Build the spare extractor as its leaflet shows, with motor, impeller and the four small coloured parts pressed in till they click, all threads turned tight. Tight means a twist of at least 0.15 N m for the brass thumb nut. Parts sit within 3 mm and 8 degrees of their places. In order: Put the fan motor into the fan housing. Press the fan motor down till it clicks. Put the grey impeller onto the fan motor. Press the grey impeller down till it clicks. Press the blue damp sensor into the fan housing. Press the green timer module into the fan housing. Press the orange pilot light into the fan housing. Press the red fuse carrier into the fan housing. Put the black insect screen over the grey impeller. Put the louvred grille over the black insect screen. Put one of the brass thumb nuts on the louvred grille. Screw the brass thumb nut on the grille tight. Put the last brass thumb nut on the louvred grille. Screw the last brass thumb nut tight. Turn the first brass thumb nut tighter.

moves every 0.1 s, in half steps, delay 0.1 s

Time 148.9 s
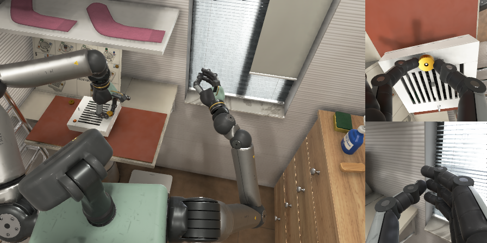C551 R526679457472491595596492528000t500492644i523502646m500506647r477502646e570743344 L434706430500600500444500417019t500520645i523405635m500483646r477405635e381619377

L499498498500604500500i500507504r500507504e511486488
L499498498500604500500i500507504r500507504
L499498498500604500500i500506503r500507504e500504503
L497498497500604500500i500506503r500507504
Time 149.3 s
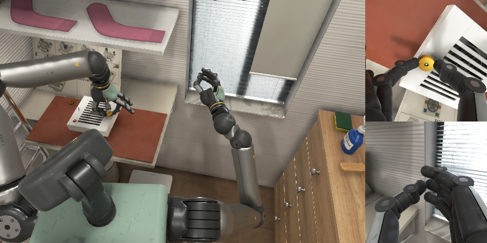C551 R526679457472491595596492528000t500492644i523502646m500506647r477502646e570743344 L434706430500600500402500480019t500520645i523413641m500483646r477413640e383616374

L499498498500602500500i500505503r500507503e500502503
L499498498501600502500i500505502e501502504
L499498498500604500500e501504504
L499498498500602500500
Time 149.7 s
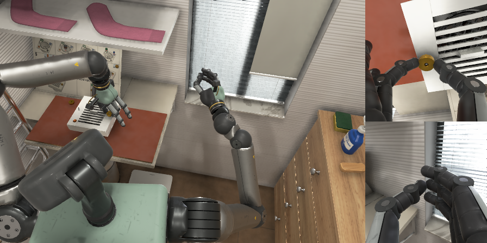C551 R526679457472491595596492528000t500492644i523502646m500506647r477502646e570743344 L434706430500600500417500555019t500520645i523419644m500483646r477421644e382616374

L499498498500604500500e503500500
L497498497501602502500e499506506
L497498497500602500500
L497498497500602500500e504500502
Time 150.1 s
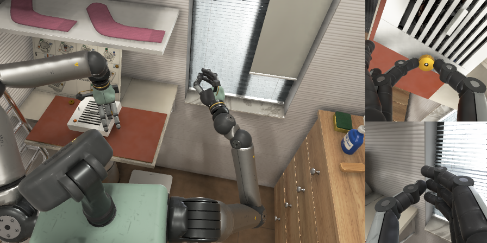C551 R526679457472491595596492528000t500492644i523502646m500506647r477502646e571743344 L434706430500600500480500598019t500520645i523422645m500483646r477422645e382616374

L499498498501602502500e503502503
L499498498500604500500e499504506
L499496498500604500500
L499498498500604500500e501502502
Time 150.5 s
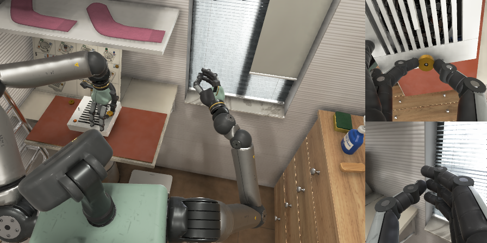C551 R526679457472491595596492528000t500492644i523502646m500506647r477502646e570743344 L434706430500600500562500578019t500520645i523422645m500483646r477422645e383616374

L497498497501596502500
L497498497500560500500
hold
hold
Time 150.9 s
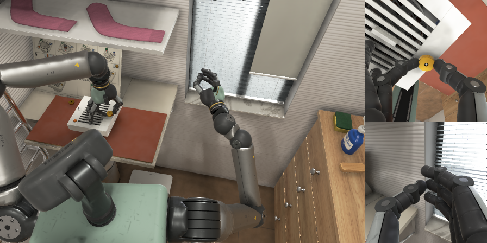C551 R526679457472491595596492528000t500492644i523502646m500506647r477502646e571743344 L434706430500600500594500535019t500520645i523422645m500483646r477422645e383615373

hold
R474502493500498487500 L499496498t500495498m500508497
R444506488500496472500 Lt500499500m500501500
R417510487504492453500 Lt500501500m500499500
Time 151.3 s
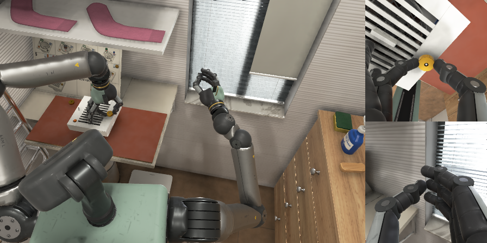C551 R524679457471492595595488528000t500492644i523502646m500506647r477502646e571743345 L434706430500600499594500534020t500520645i523422645m500482646r477422645e383615373

R402514484504488441500 Lt500501500
R401514482504486432500 Lt500501500
R401514482507482425500 L497494497t500501500i500498499m500499500r500498499
R407514483508478427500 L497482497t500505500i500496498m500495500r500495498
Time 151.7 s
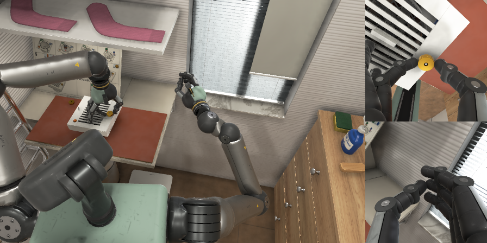C551 R505683454463504593579450534000t500492644i523502646m500506647r477502646e573735355 L434705430500600500594500534023t500521645i523422645m500481647r477422645e383615373

R411512485510474430500 L494470499502502499500t500507500i500486493m500494500r500486493e497500500
R413512485512470429500 L480470504503504500500t500505500i500483490r500484491e484506503
R415512487513468430500 L460480511503508500500i500484490r500487492
R415512487514466435500e464432567 L437486520504512499500i500489492r500488491
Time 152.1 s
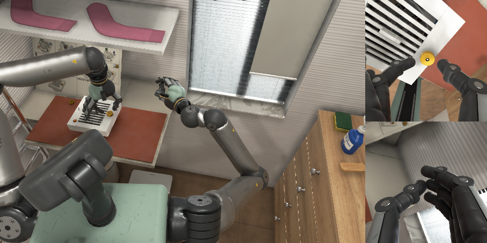C551 R485687451453521586534415540000t500492644i523502646m500506647r477502646e571720371 L432700431500600501595500532033t500526645i523410639m500476647r477411639e382615372

R413512485515462436500e481410559 L419486527507516499500i500493494r500491493e458504490
R415510484517460438500e480406552 L412490528507520499500i500496496e452514495
R416512485518458439500e472408548 L410496529508522501500
R413514485519454444500e455426546 L413504529510522502500i500496496e454518494
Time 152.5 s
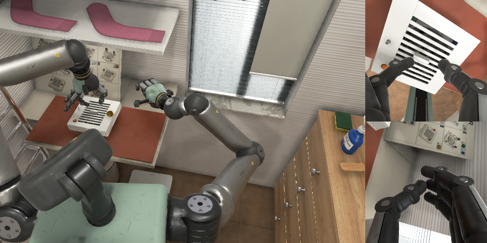C551 R466690449445537575478407530000t500492644i523502646m500506647r477502646e566702385 L416698437501600505598498521035t500527645i523401632m500475647r477399631e372616370

R411512485520452445500e447428543 L417506528511524501500i500496496r500499499e449524497
R405514484521450447500e436436541 L428512525508522501500
R402514484522450451500e423450539 L441514522507518502500e467522504
R408516484520454461500e423468532 L454518522507514502500e470528511
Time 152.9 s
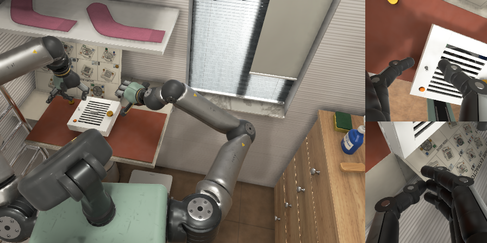C551 R446694446440552560435424502000t500492644i523502646m500506647r477502646e554686394 L399700444503599511600497503035t500527645i523402633m500475647r477398629e362620368

R419516486516460469500 L459522525507514502500i500496496e475526510
R446520490509474480500 L463528527507514502500e482528512
R474520493505486491500 L467532529508516504500e479536519
R493514495 L468540536508516504500e479544525
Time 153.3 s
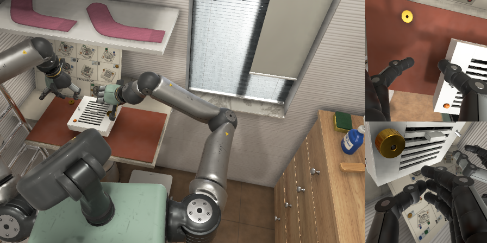C551 R428698444438561549422443473000t500492644i523502646m500506647r477502646e540680400 L389705450503599516600498492035t500527645i523402633m500475647r477398629e356625370

L471546541507516502500i500496496e483548529
L477552544507516502500
R500496497 L477554544508516504500e497544531
L483546539508512504500e495544529
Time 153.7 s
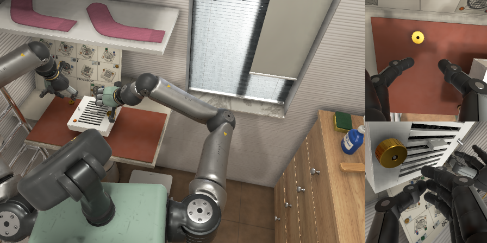C551 R427700444438562548422444471000t500492644i523502646m500506647r477502646e539682400 L382715460504598521598501479035t500527645i523402633m500475647r477398629e352635375

L488536530506508501500i500496496
L496520514503504500500
L500506503
R503498497 L503496497
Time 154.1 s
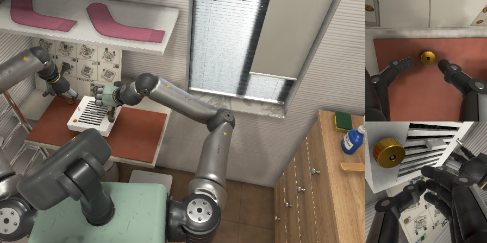C551 R427700444438562548422444471000t500492644i523502646m500506647r477502646e539681400 L379724467504597524596502472035t500527645i523403634m500475647r477398629e351641379

Li500496496
hold
hold
R503498497 L504496499
L506496498i500496497
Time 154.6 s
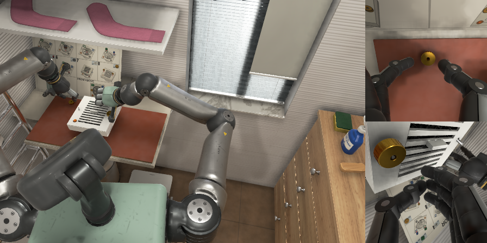C551 R427700444438562548422444471000t500492644i523502646m500506647r477502646e539681400 L379724467504597524596503473035t500527645i523403634m500475647r477398629e351641379

hold
hold
Li500496496
hold
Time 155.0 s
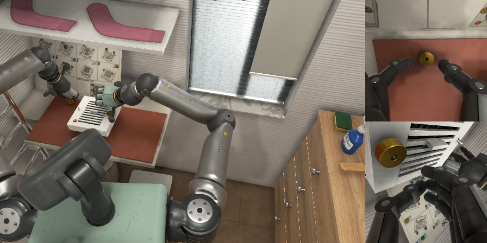C551 R427700444438562548422444471000t500492644i523502646m500506647r477502646e539681400 L380724467504597524596503473035t500527645i523401632m500475647r477398629e351641379

L502504499i500496497
L504516499501500502500
L504524499
L504524499i500499499
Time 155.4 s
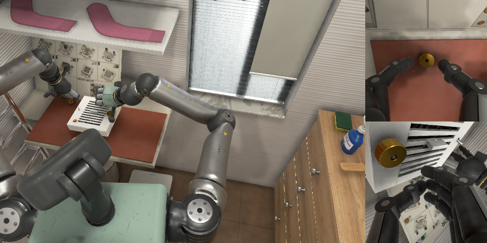C551 R427700444438562548422444471000t500492644i523502646m500506647r477502646e539681400 L380726467503597524596503473035t500527645i523398630m500475647r477398629e351642380

L502516499
L500506497
hold
hold
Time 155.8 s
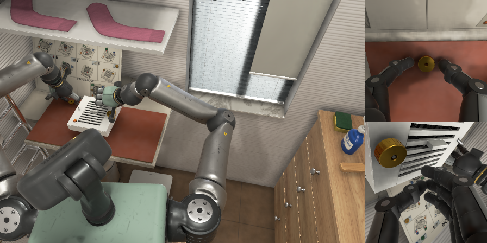C551 R427700444438562548422444471000t500492644i523502646m500506647r477502646e539681400 L380729467504597524596503473035t500527645i523398629m500475647r477398629e351644381

hold
Lt500496500m500504500
Lt500495500m500505500
Lt500495500m500505500
Lt500495500m500505500
Lt500495500m500505500
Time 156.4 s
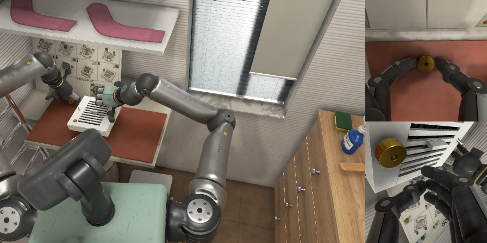C551 R427700444438562548422444471000t500492644i523502646m500506647r477502646e539681400 L380729467504597524596503473028t500524645i523398629m500479647r477398629e351644381

Lt500495500m500505500
Lt500499500m500501500
Lt500497499i500501501m500506498r500501501
Lt500494498i500505504m500511496r500506505
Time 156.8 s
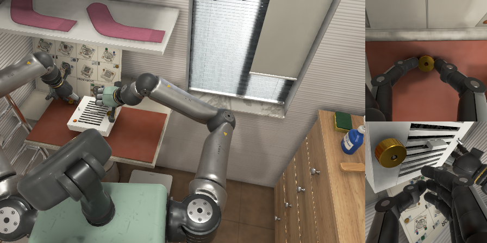C551 R427700444438562548422444471000t500492644i523502646m500506647r477502646e539681400 L380729467504597524596503473022t500521645i523398629m500481647r477398629e351644381

Lt500491496i500506505m500514494
L503490495500498500500t500491497i500506505m500513495r500506505
L504474489500494500500t500490497i500506505m500513495r500506505
L507456474498484501500t500494498i500506505m500509497r500506505
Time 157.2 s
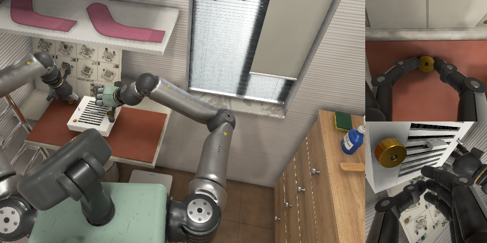C551 R427700444438562548422444471000t500492644i523502646m500506647r477502646e539681400 L380729467504597524596503473020t500520645i523403634m500483646r477403634e351644380

L513444449497470500500t500496499i500507505m500506498r500507505
L517440432497458500500i500503502r500503502
L521438424497450500500t500495498i500500499m500508497
L528438426497446500500t500493498i500501501m500510497r500502501e514456476
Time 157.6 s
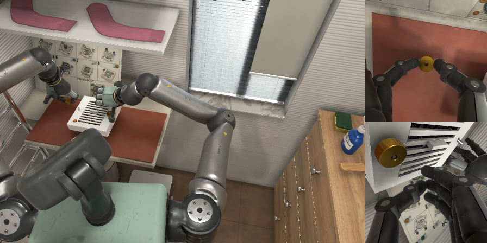C551 R427700444438562548422444471000t500492644i523502646m500506647r477502646e539681400 L382718457499597523600503494020t500520645i523410639m500482647r477410639e348638375

L534436431498442501500i500505503m500511496r500504502e534434472
L541432433498442501500t500492498i500507504m500513496r500505503e552422469
L545434438498446501500t500491497i500503502m500514495r500506503e557428472
R503498497 L544444452501454502500i500503502r500506503e558440479
